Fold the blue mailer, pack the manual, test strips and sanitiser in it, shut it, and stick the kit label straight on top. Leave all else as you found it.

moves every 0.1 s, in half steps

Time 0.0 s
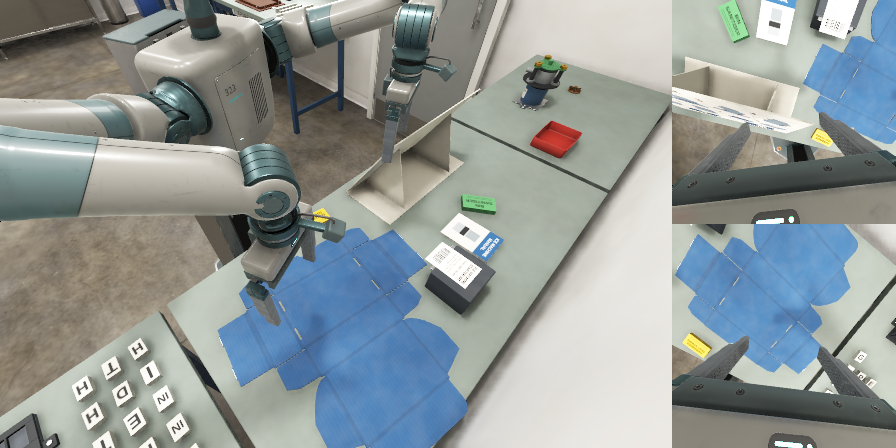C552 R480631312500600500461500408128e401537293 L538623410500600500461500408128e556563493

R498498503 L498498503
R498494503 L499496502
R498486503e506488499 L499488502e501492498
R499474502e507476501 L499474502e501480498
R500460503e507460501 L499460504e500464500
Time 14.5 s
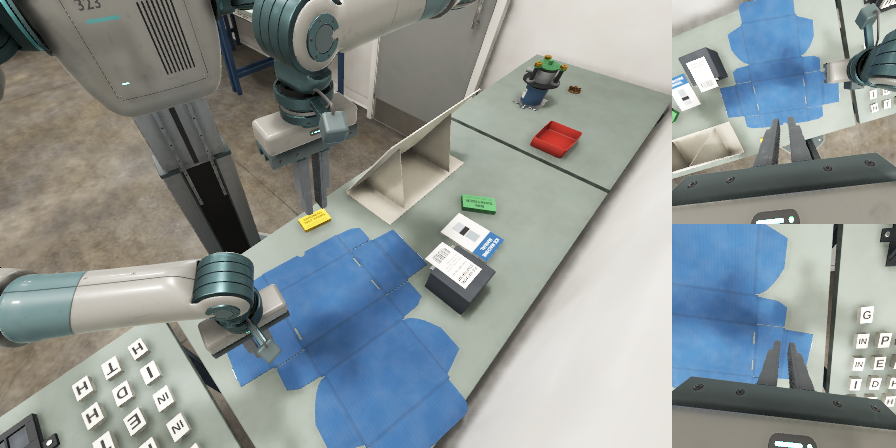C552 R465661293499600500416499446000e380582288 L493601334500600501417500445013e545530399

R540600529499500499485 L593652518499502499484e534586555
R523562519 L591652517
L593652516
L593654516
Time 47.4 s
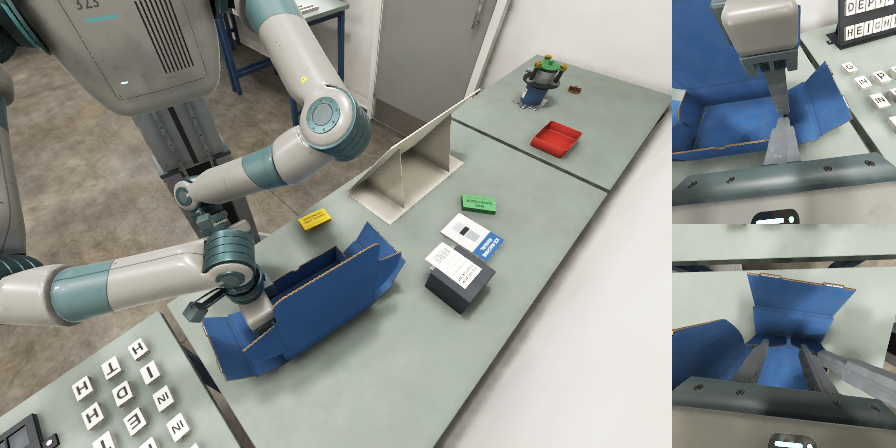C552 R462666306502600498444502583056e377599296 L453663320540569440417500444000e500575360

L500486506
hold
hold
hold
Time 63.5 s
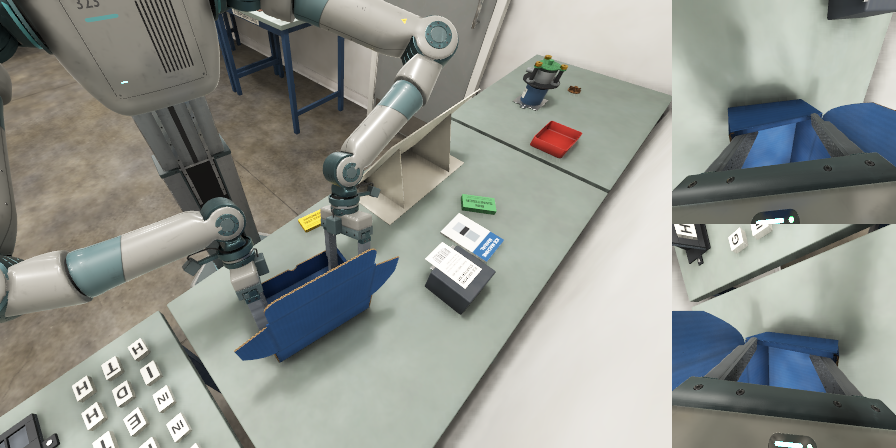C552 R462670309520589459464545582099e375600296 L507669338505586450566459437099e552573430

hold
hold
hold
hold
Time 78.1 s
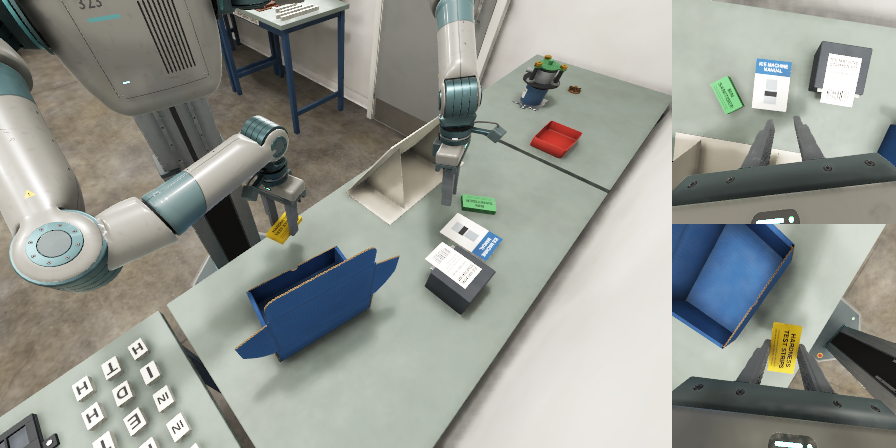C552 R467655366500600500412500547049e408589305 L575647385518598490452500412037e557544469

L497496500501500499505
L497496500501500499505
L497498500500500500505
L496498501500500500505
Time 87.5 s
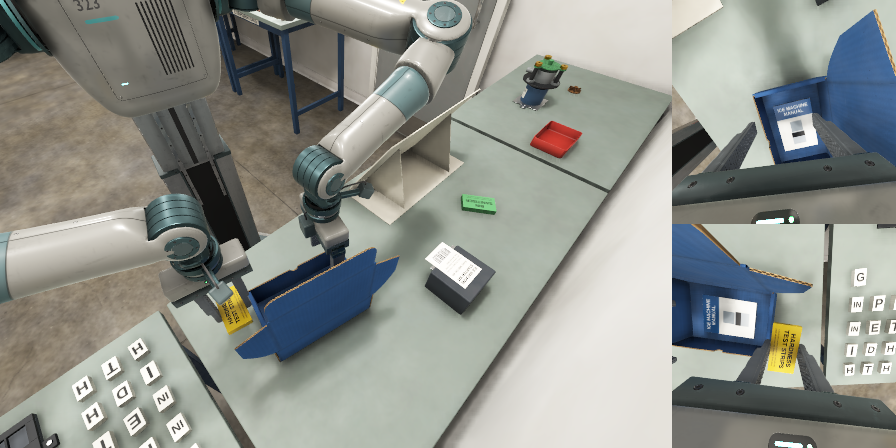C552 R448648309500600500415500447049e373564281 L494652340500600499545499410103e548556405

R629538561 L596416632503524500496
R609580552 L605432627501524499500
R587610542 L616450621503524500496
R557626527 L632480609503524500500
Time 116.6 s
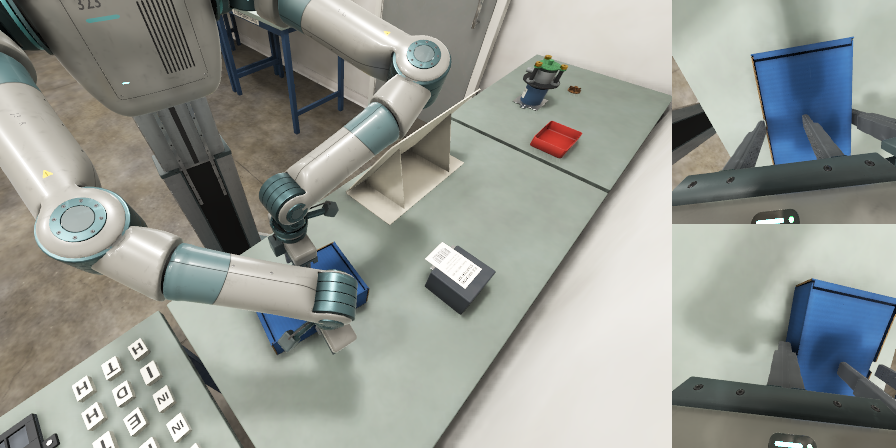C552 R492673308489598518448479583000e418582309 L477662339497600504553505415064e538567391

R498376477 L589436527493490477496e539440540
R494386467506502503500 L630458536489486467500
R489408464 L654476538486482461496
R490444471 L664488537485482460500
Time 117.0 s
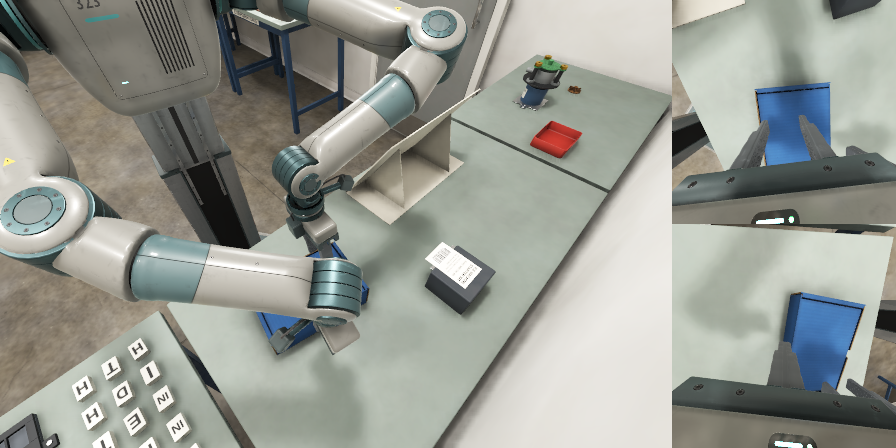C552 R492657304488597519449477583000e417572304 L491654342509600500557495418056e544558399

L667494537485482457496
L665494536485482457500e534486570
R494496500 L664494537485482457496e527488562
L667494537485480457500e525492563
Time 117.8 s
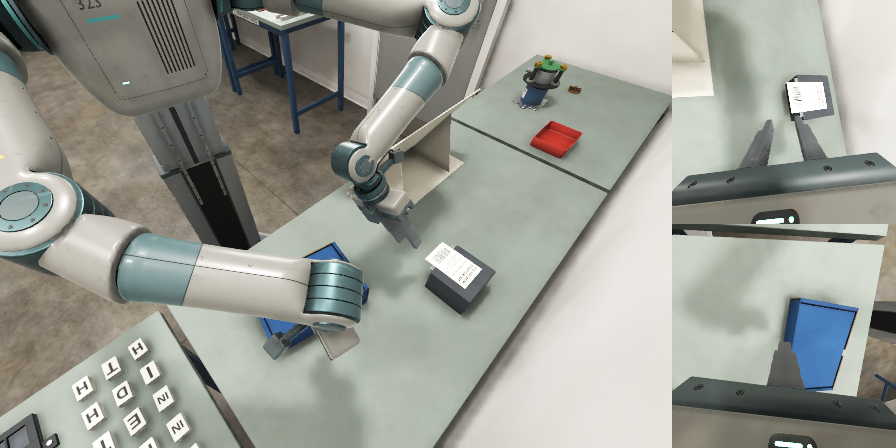C552 R491652301487597520449476583000e417571303 L548653355556583491560452436040e554555421

L597496523491490473500
L557496515495494483500
L528496507
hold
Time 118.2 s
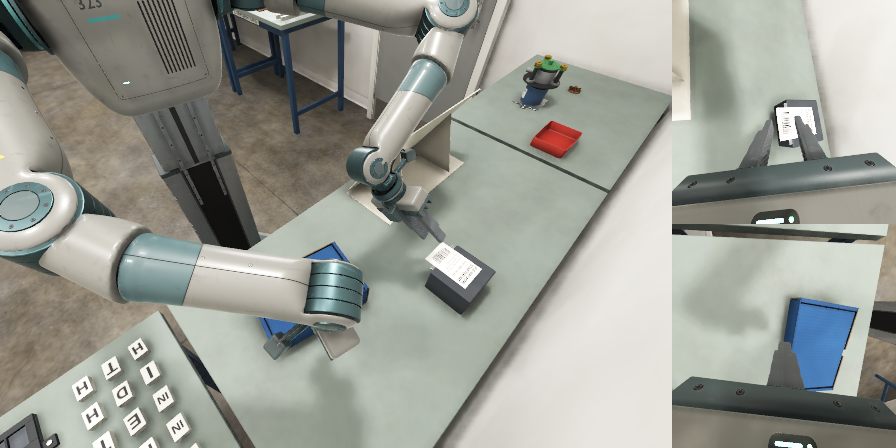C552 R491652301487597520449476583000e417571303 L561652358565575490557443440040e555557425

L499498501499500499497
L497498500500500500497
hold
hold
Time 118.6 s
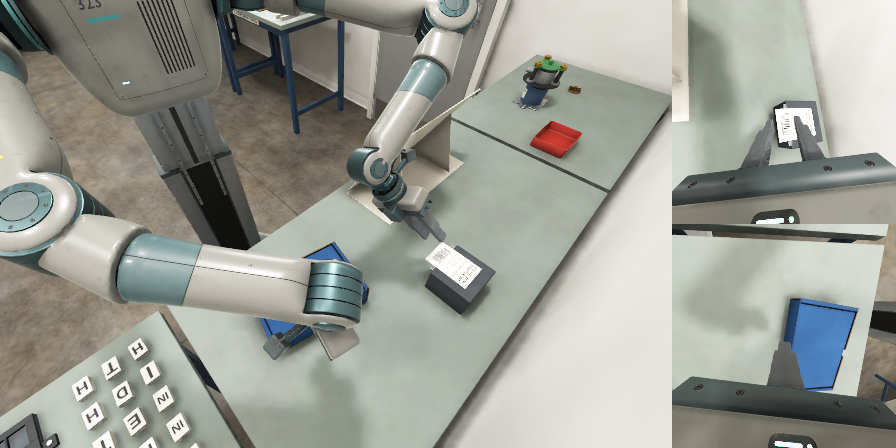C552 R491652301487597520449476583000e417571303 L561653358566575490557443441037e555557426

hold
L496496501
hold
L500510497
L509534489
L514558482e487530468
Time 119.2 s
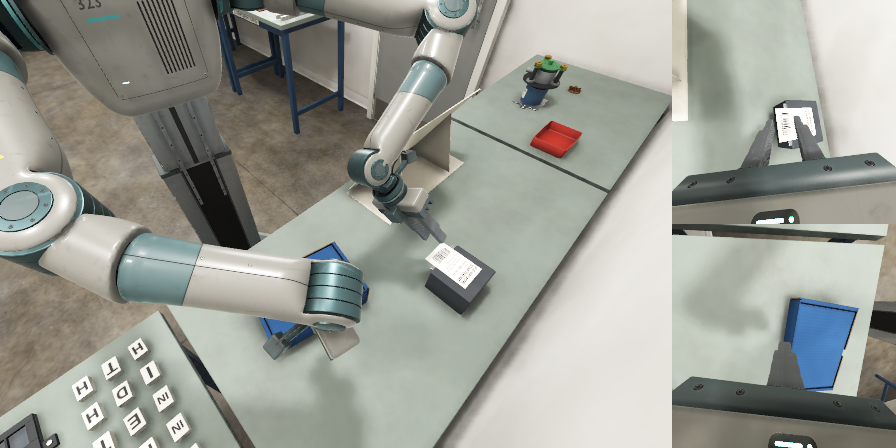C552 R491652301487597520449476583000e417571303 L561654357565575490557443440037e555558425

L518572481
L518562478
L519538477
L519516480
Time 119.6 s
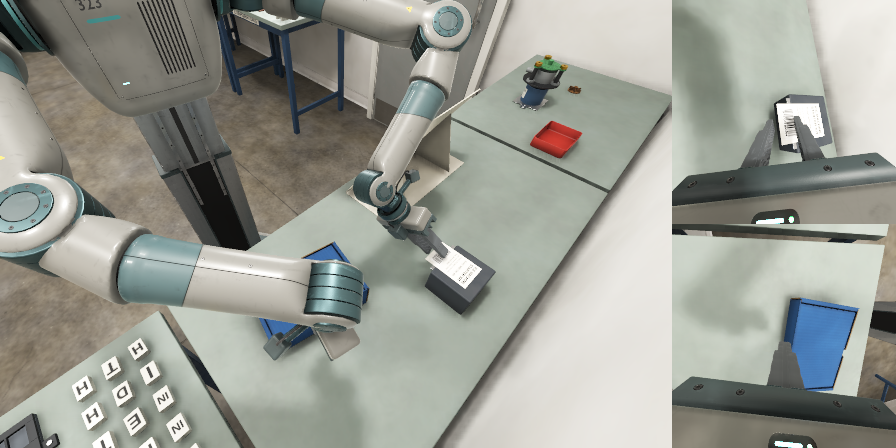C552 R491652301487597520449476583000e417571303 L565664353565575491557443440037e552563420

L514502482
L508494490
L502484496
L499472499
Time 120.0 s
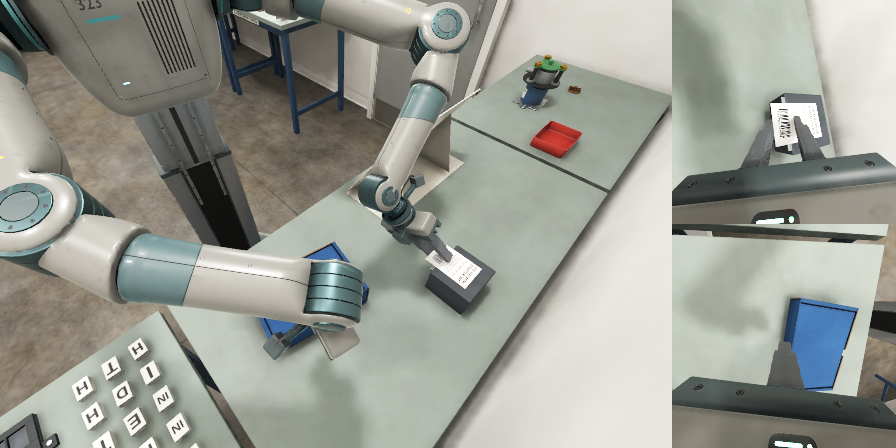C552 R491652301487597520449476583000e417571303 L567665351565575490557443440037e552563419

L499462501
L499464501
L497474503
hold
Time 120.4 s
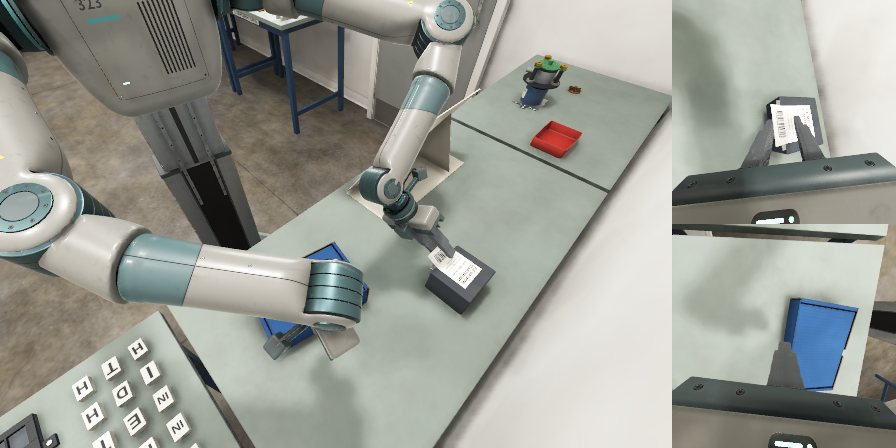C552 R491652301487597520449476583000e417571303 L567660351565575490557443440037e553560421

hold
L497496500500498500496
hold
L497496500500500500496
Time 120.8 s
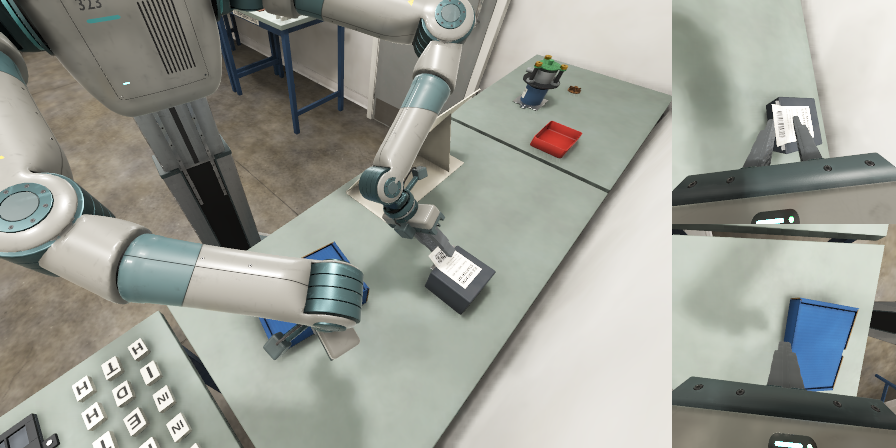C552 R491652301487597520449476583000e417571303 L567659351565575491557443441033e553560421

hold
L497498500499500499496
hold
L497498500500500500496
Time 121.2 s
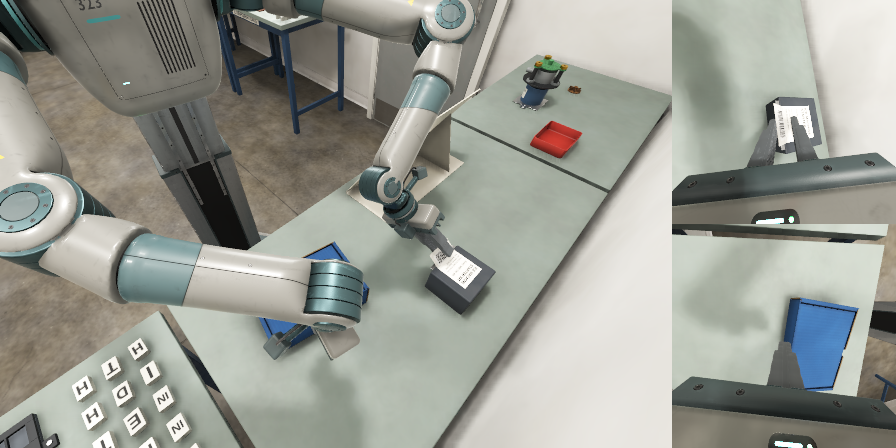C552 R491652301487597520449476583000e417571303 L567659351565575490557443441026e553560421

L497496500500500500500
L497496500500500500496
hold
L497498503500500500496
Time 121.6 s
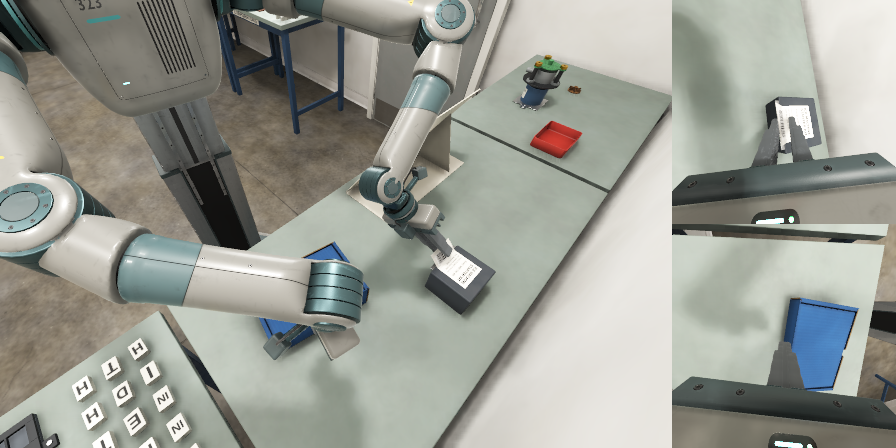C552 R491652301487597520449476583000e417571303 L567659351565575490557443441018e553560421

hold
L496498501500500500496
hold
L497496500500500500497
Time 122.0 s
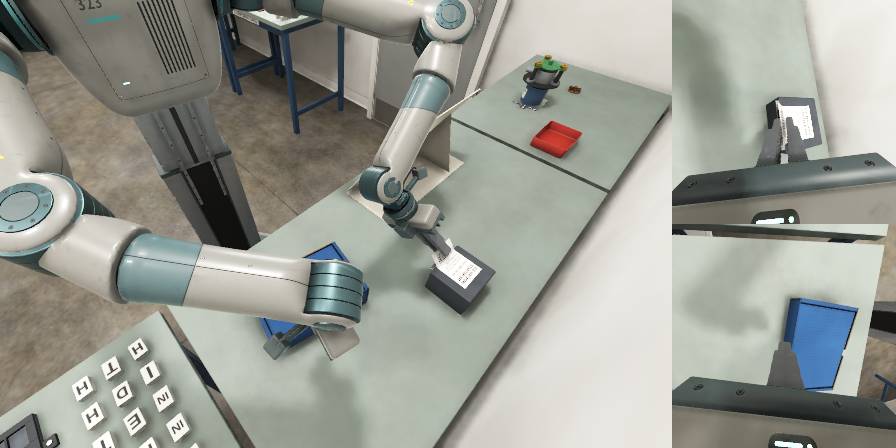C552 R491652301487597520449476583000e417571303 L567659351565575490557443441010e553560421

hold
L499496501500500500497
hold
hold
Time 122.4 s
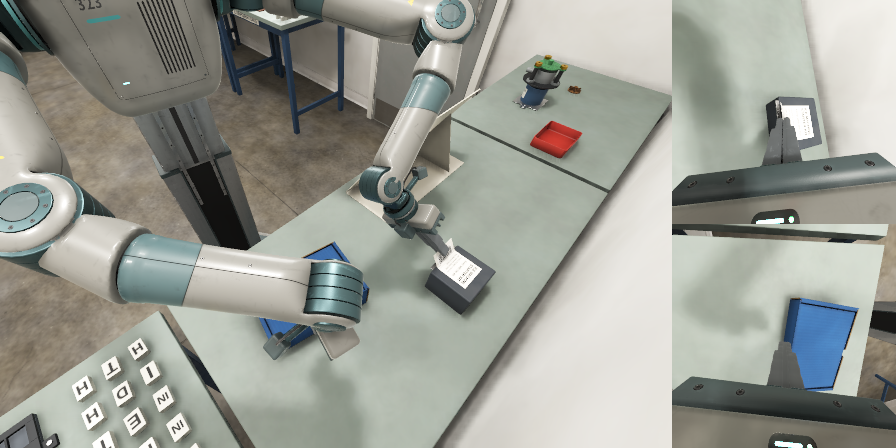C552 R491652301487597520449476583000e417571303 L567659351565575490557443441000e553560421

hold
L499470499
L502440496
L503394489e510440508
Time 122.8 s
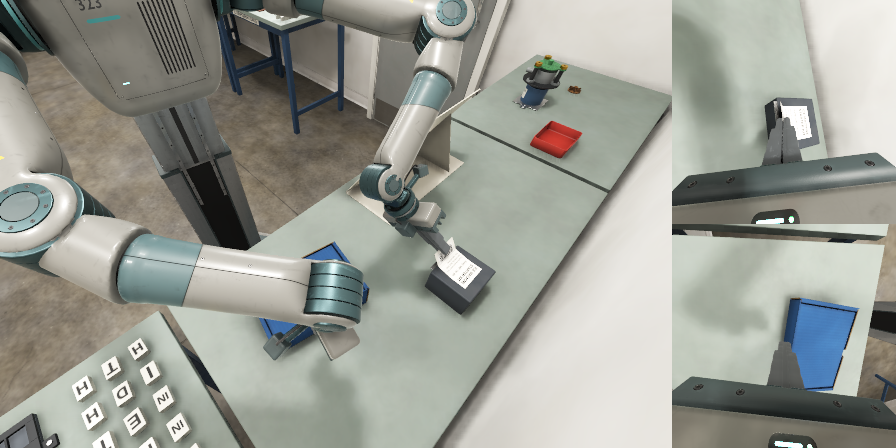C552 R491652301487597520449476583000e417571303 L567656351565575490557443441000e554558422

L495370486e510428508
L455376471501504499500e500436479
L404406460501508499500e488456448
L359446450501512499500e474486415
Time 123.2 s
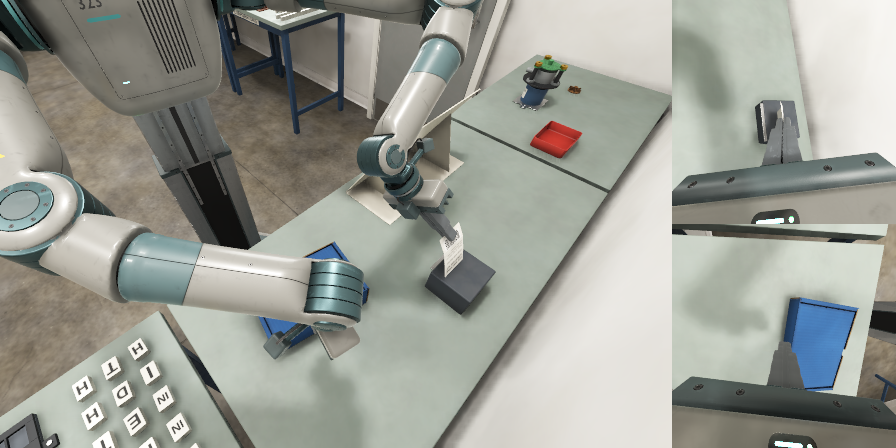C552 R491651301487597520449476583000e417570303 L563637347565575489556443440000e554548421

L337474446500512500500e461506392
L327492447500512500500e450520380
L325500448500512500500e438528373
L324500449500512500500e431526371
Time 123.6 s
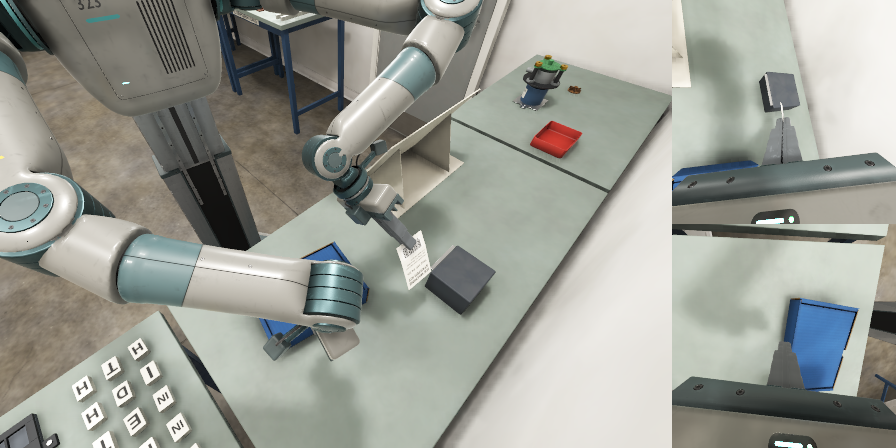C552 R491652301487597521449476583000e417570303 L536635338564575485552443436000e548549403

L324500449500512500500
L323502448500512500500e402512360
L323500448500512500500e392494360
L328500448500512500500e379472361
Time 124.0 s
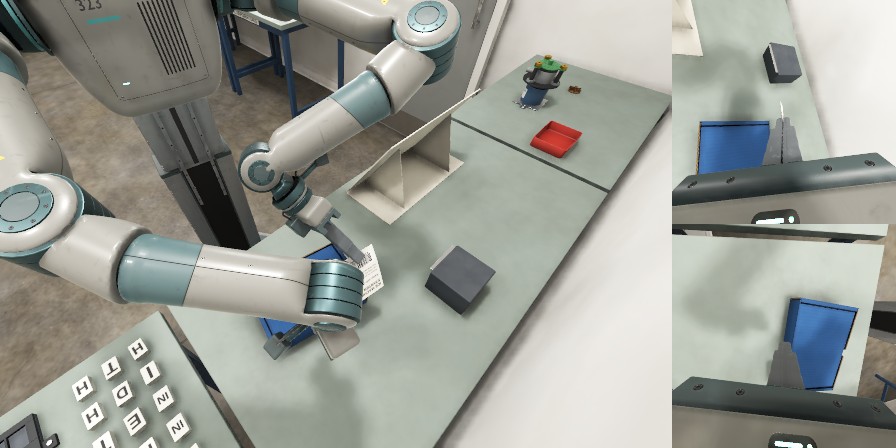C552 R491652301487597520449476583000e417571303 L509635330563575480547443433000e534551381

L338500453500510500500e378482378
L363500462500508500500
L395500471500506500500e417496432
L434500484e445490458
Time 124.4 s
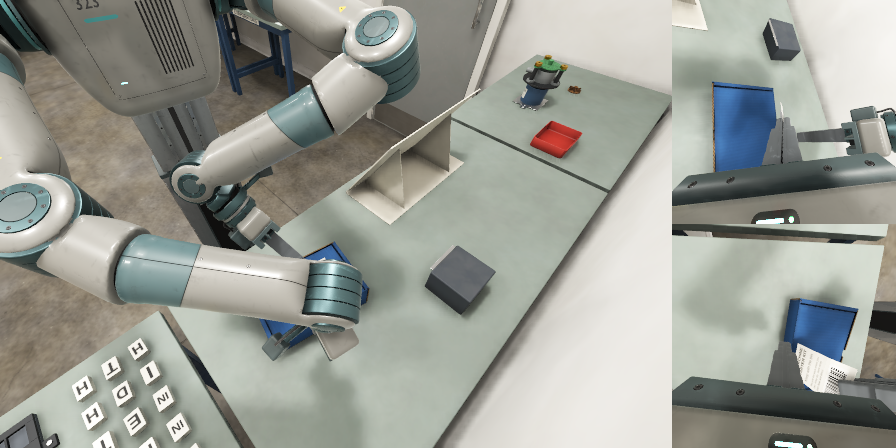C552 R491652301487597521449476583000e417570303 L486635323563575477543443431000e516550364

Le473490479
hold
hold
L499498501
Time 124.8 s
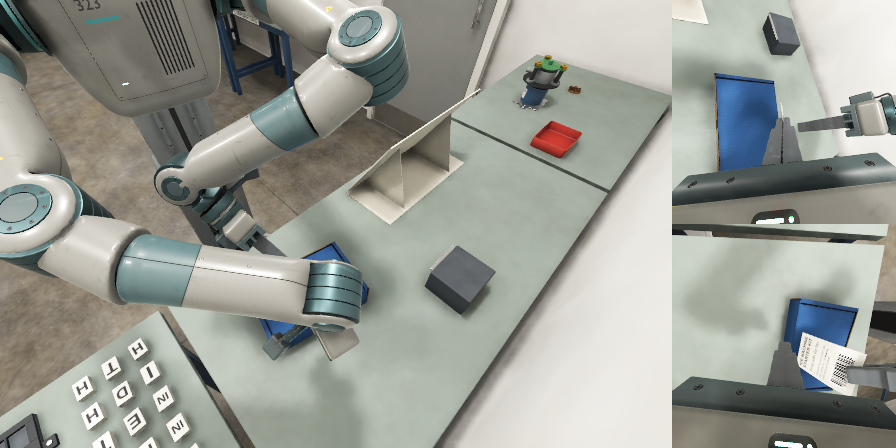C552 R491652301487597520449476583000e417571303 L482636322562575477543443430000e512548361

hold
L497512503
L497534506
L492550515
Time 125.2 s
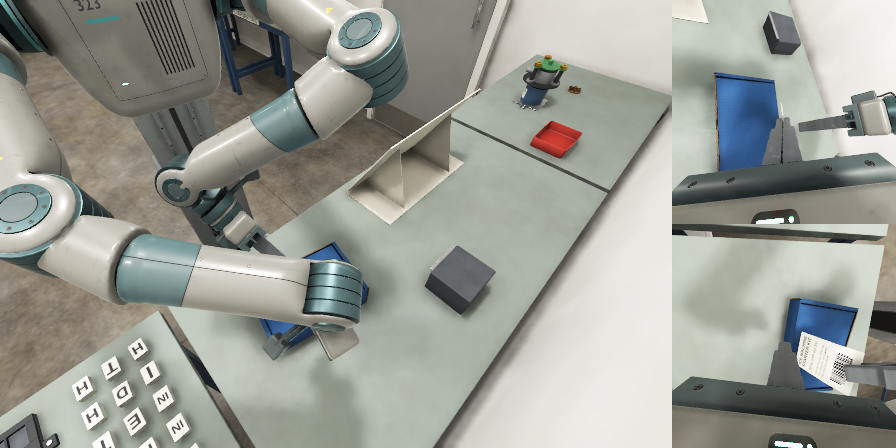C552 R491652301487597520449476583000e417571303 L482637322562575477543443430000e512549361

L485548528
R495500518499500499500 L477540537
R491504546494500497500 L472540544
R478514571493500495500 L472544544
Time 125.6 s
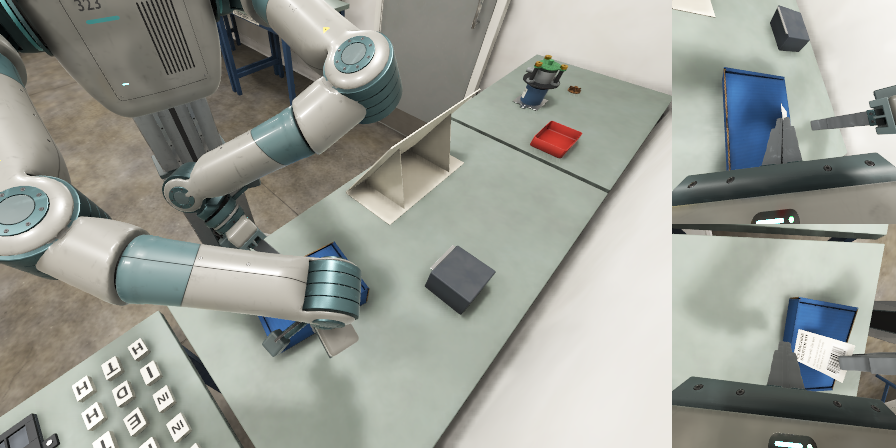C552 R491652303488597520449477583000e415571302 L479645326562575477543443430000e510556361

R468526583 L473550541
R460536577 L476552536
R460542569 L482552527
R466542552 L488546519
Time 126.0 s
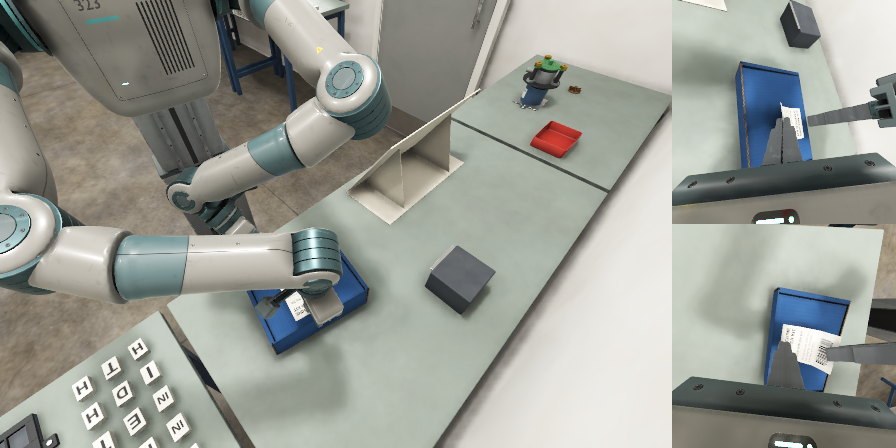C552 R485657315490598517449480584000e409576299 L475653332562575477543443430000e507564360

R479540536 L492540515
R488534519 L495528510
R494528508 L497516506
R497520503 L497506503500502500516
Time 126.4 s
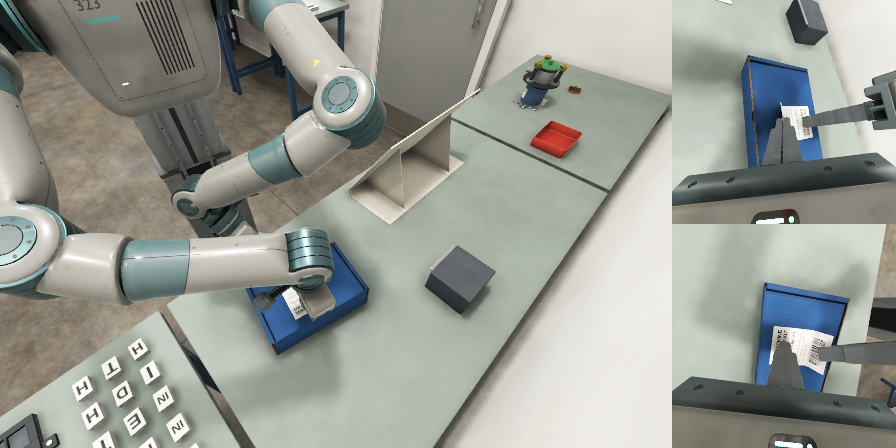C552 R483663319489598517449480584000e407579299 L474658334562575477543443430000e506568361

hold
R499506501
L499498501500500500500
L497496514
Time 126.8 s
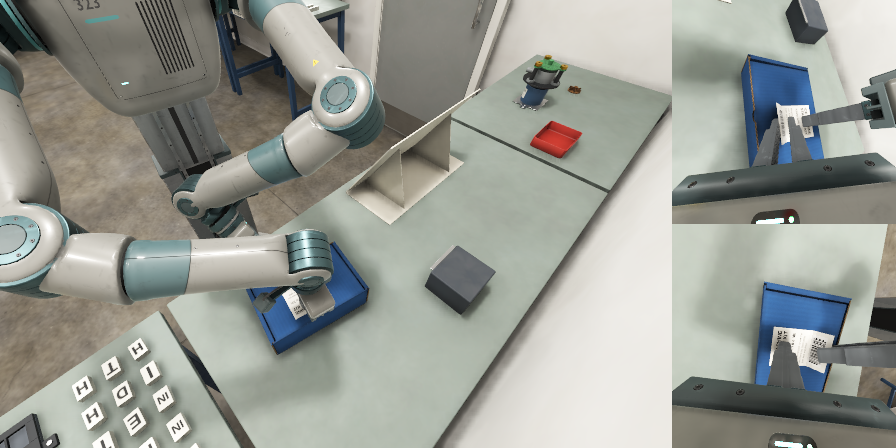C552 R483664320489598517449480583000e407580300 L474659334562575476542443430016e505568361

L485492540
R495500507 L492484575e508500506
R489488515 L518472603e524472508
R479482533 L557466616501502507513e566444531
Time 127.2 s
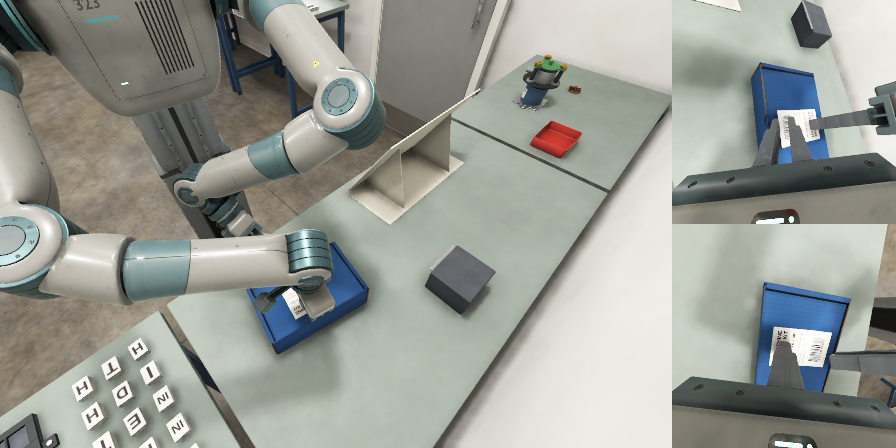C552 R483664320489598517449480584000e407580299 L473658341562575476542443430016e506568361

R466486555 L591462615506504519500
R466496558 L610466603511508533524e665388615
R475510544 L612470587515510543500e680374656
R488518522 L607472573515512549500e677368691
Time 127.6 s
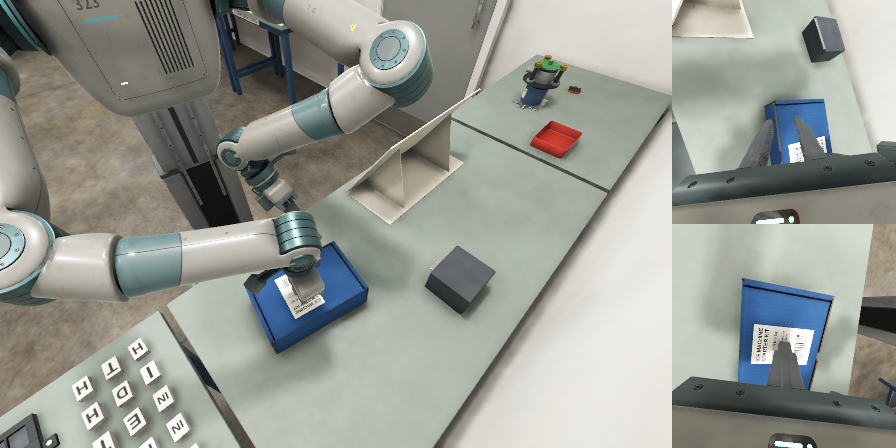C552 R478663328490598517449480584000e403581298 L489652359550584477547452426040e528553375

R495516507 L602474567516514550500e660376723
R497510503 L600474563516514550500e633386741
R495500507 L591476555513514547500
R489488515 L577480546511512542500e570442710
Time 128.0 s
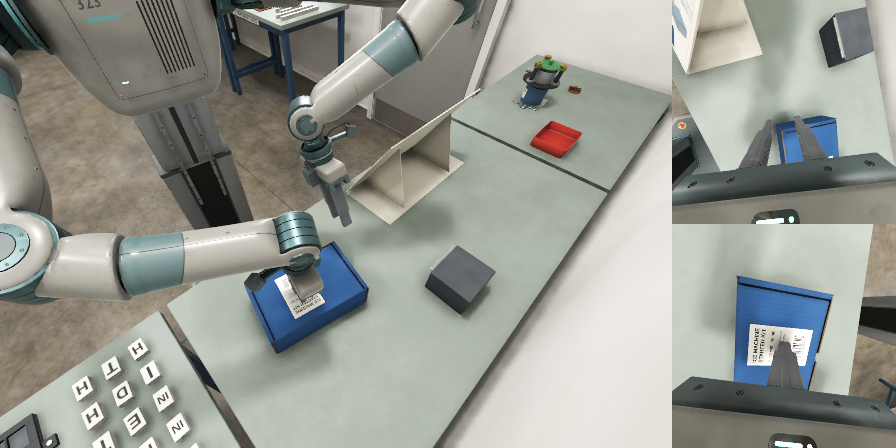C552 R478664328489598517449480584000e403581298 L506648370524596483551473419040e551535411

R479482530 L554484532507508531500e542470656
R467486549 L530490518503504519500
R464498552
R471516540
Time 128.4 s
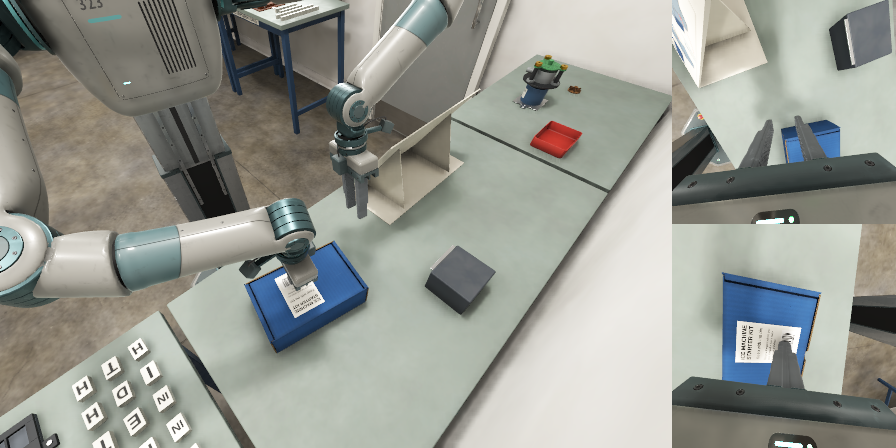C552 R475662334489598517449480584000e401582297 L513647374510598485552482416040e556531431

R484522518
L497498500
R499490499
R500458492
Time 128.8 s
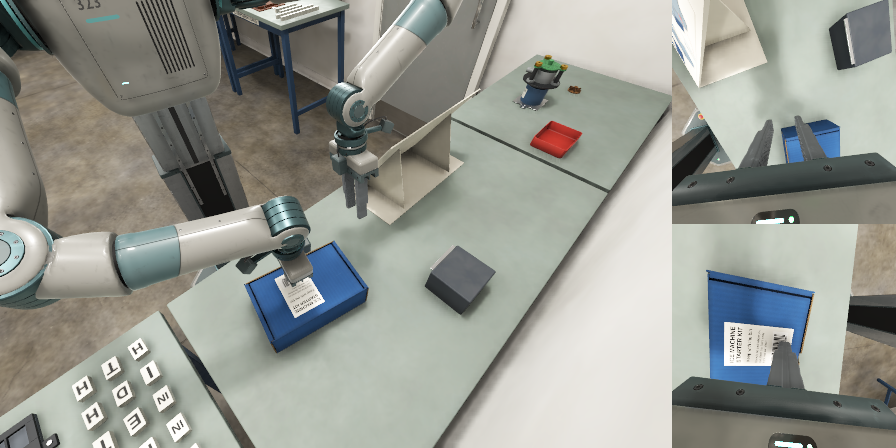C552 R472664337489598517449480584000e400583297 L513647374509598485552482416040e556531432

R502430463500500500525
R504410424
R501410391500500500538
R502416374
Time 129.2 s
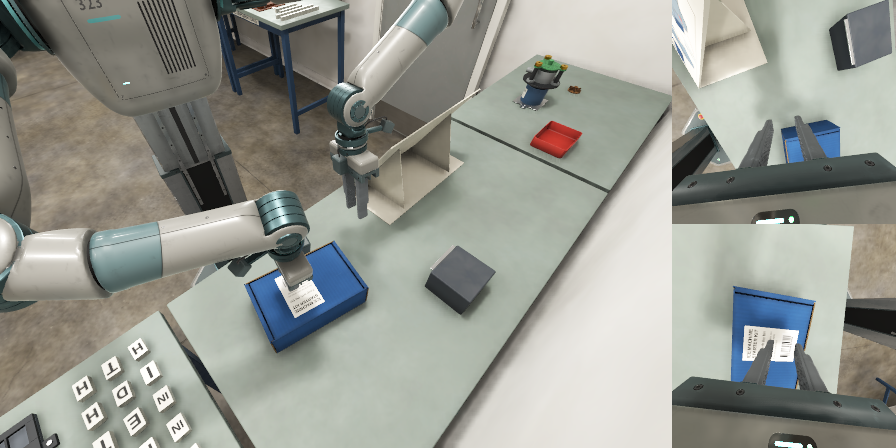C552 R473653328489598517449480584040e399576293 L513647374509598485552482416040e556531432

R501428380
R500442400
R499460431
R499476460500500500500
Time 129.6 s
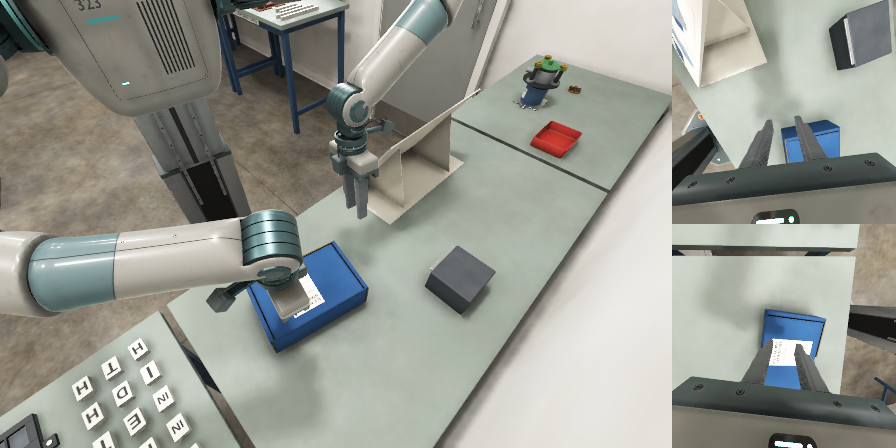C552 R474643310489598518449479584040e396568289 L513647374509598485552482416040e556531432

hold
hold
hold
R497498500
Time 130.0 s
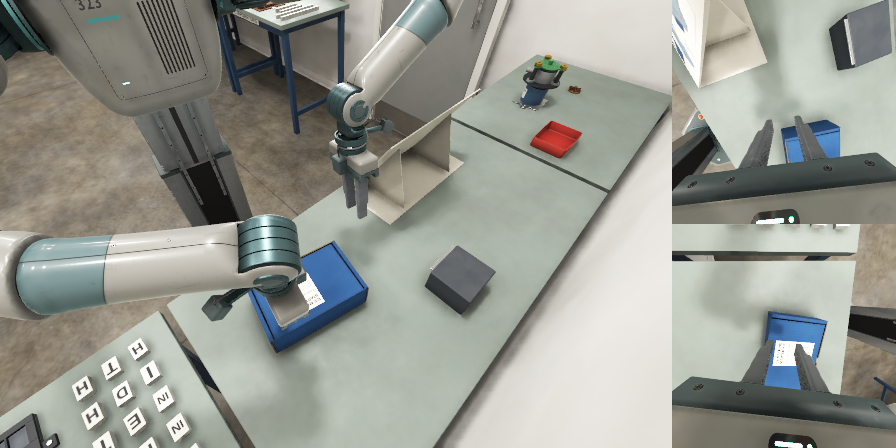C552 R474642308489598518449479583040e396567289 L513647374509598485552482416040e556531432

hold
hold
hold
R497498500
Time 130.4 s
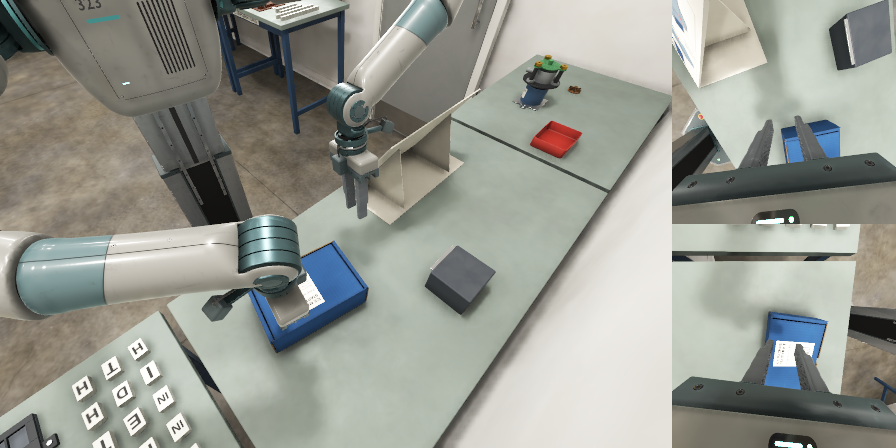C552 R474642308489598518449479583040e396567289 L513647374509598485552482416040e556531432

hold
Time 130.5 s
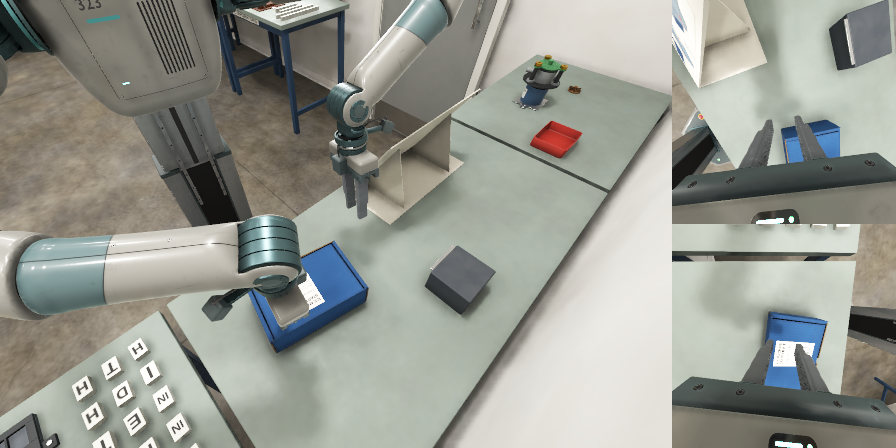C552 R474642308489598518449479583040e396567289 L513647374509598485552482416040e556531432

hold
hold
hold
hold
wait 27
done
